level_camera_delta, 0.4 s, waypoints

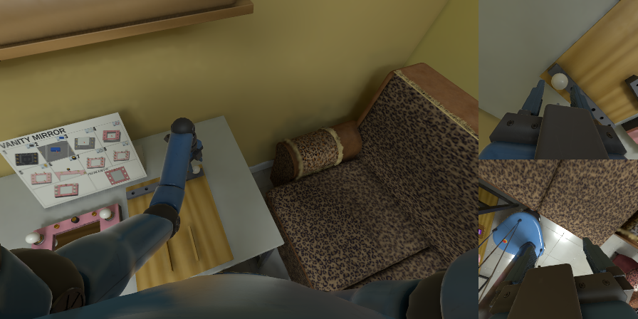R 511 767 -92, 0 100 0, 90 0 -44, 94. L -189 791 489, 0 100 0, -54 0 -84, 53. Base. Camera 884, 0 84 54, 100 0 0

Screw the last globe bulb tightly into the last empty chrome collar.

R500500500 L497543497501500500500 B500500500
